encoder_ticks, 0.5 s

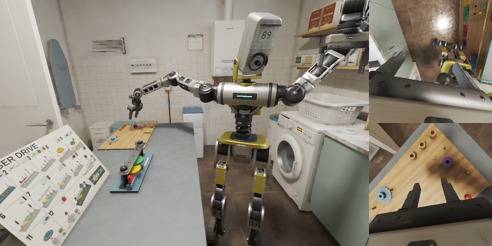R joints 57 121 -98 62 -72 49 40, 8 -826 124, -6 -40 -92, -99 16 0, 48. L joints 24 141 12 103 149 -110 19, 229 332 465, 0 0 -100, 0 -100 0, 110. Torso joints 465. Base. Camera 1071 85 507, -87 -39 -32, -40 92 -3
2701,3430,935,2751,1228,2605,2504,48,2318,3647,2187,3221,3743,798,2263,110,465,0,0,2048

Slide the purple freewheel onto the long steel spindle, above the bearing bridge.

3018,3365,681,2458,1322,2550,2136,48,2318,3647,2186,3222,3742,798,2263,110,465,0,0,2048
